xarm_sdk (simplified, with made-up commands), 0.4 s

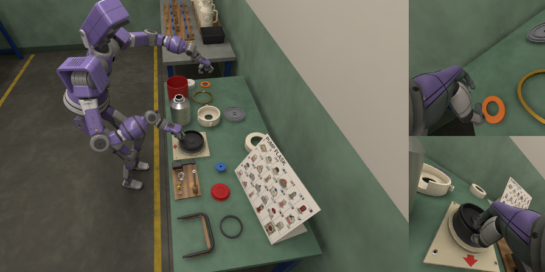R 490 -161 67, 22 0 -98, 98 0 22, 2, tips 16 38 124, 24 55 126, 7 55 125, -10 43 56. L 574 473 106, 0 0 -100, -97 -26 0, 23, tips 16 -20 106, 17 -74 107, 6 -43 74, -10 -41 66. Base. Camera 746 -1066 1122, -8 66 -75, 99 12 0
right.set_servo_cartesian([490.3, -161.4, 67.1, 167.5, 0.1, 89.8])
right.set_gripper_position(21)
right.move_thumb(15.6, 37.6, 123.6)
right.move_index(24.0, 55.0, 125.6)
right.move_middle(7.0, 55.0, 125.5)
right.move_ring(-9.8, 42.9, 55.9)
left.set_servo_cartesian([573.8, 473.4, 106.2, -179.9, -0.1, -75.0])
left.set_gripper_position(207)
left.move_thumb(16.3, -20.3, 106.4)
left.move_index(16.7, -73.9, 107.4)
left.move_middle(6.1, -43.4, 74.0)
left.move_ring(-10.0, -40.7, 65.8)
base.move(0.0, 0.0, 0.0)

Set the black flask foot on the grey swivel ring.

right.set_servo_cartesian([490.5, -161.3, 64.1, 166.9, -0.1, 89.8])
right.set_gripper_position(4)
right.move_thumb(17.4, 55.0, 116.5)
right.move_index(21.6, 44.7, 121.5)
right.move_middle(6.0, 44.8, 120.3)
right.move_ring(-9.8, 43.0, 55.8)
left.set_servo_cartesian([573.9, 473.5, 106.0, -180.0, -0.1, -75.0])
left.set_gripper_position(211)
left.move_thumb(16.2, -20.2, 106.4)
left.move_middle(6.1, -43.7, 73.9)
left.move_ring(-10.0, -40.9, 65.2)
base.move(0.1, 0.0, 0.0)
